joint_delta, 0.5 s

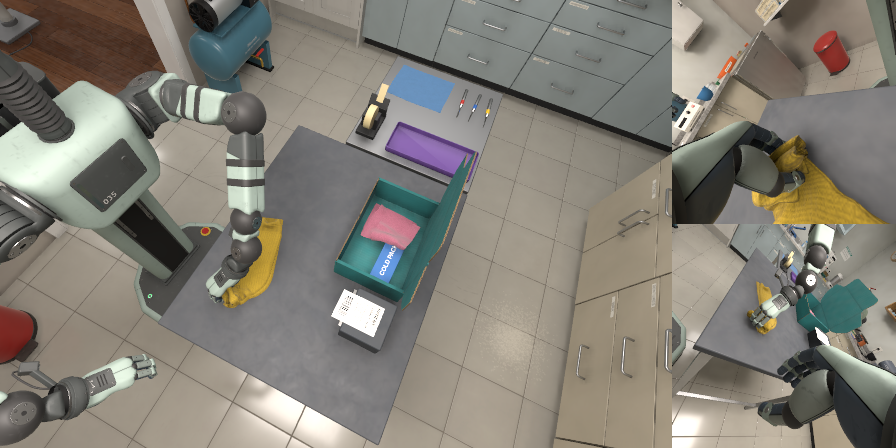R joints 155 72 32 112 52 -34 -108, 421 -300 155, 0 1 -100, 42 91 1, 40, tips 13 13 104, 17 66 105, 3 65 105, -10 66 102. L joints 112 6 44 94 7 -31 -102, 414 -50 15, 1 1 -100, 41 91 2, 17, tips 12 -23 105, 18 -53 105, 3 -52 105, -11 -52 102. Torso joints 713. Base. Camera 758 -142 929, -18 41 -89, 86 50 5

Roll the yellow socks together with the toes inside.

R499499500499499499500501t500500500i500500500m500500500r500500500 L496502497498498497496483t500497499i500510501m500510501r500510499 B500500500
